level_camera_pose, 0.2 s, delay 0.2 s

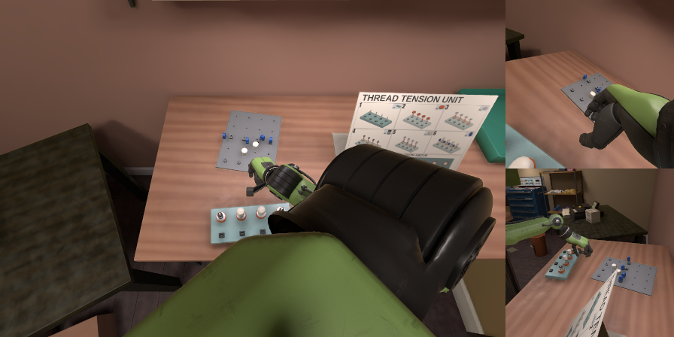R 8 690 321, -17 98 -4, -20 0 98, 34, tips 15 22 125, 23 71 125, 6 71 125, -10 40 66. Base. Head -40 62. Camera 785, 0 88 47, 100 0 0
R502673330483598496480500598034t500500500i500500500m500500500r500500500 B500500500 E500500

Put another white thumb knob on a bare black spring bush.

R497677354493600499483500599034
